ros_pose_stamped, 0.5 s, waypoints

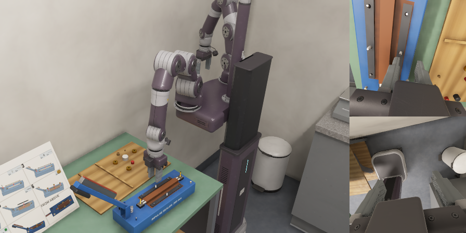R 303 -279 253, 0 0 -100, 0 -100 0, 94. L -22 501 106, 0 0 -100, 100 -6 0, 32. Base. Camera -810 1409 1127, 52 -68 -51, -77 -63 5
right_pose: {position: {x: 0.3026, y: -0.2793, z: 0.2525}, orientation: {x: -1.000, y: 0.000, z: 0.000, w: 0.000}}
right_gripper: {position: 0.0940}
left_pose: {position: {x: -0.0219, y: 0.5014, z: 0.1056}, orientation: {x: 0.729, y: 0.684, z: -0.001, w: 0.001}}
left_gripper: {position: 0.0322}
base: {forward: 0.0000, left: 0.0000, turn_left: 0.000}

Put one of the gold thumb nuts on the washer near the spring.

right_pose: {position: {x: 0.3034, y: -0.2783, z: 0.2526}, orientation: {x: -1.000, y: 0.000, z: 0.001, w: 0.000}}
left_pose: {position: {x: 0.1222, y: 0.6211, z: 0.0905}, orientation: {x: 0.727, y: 0.683, z: 0.049, w: -0.050}}
left_gripper: {position: 0.0325}
base: {forward: 0.0001, left: 0.0000, turn_left: 0.000}
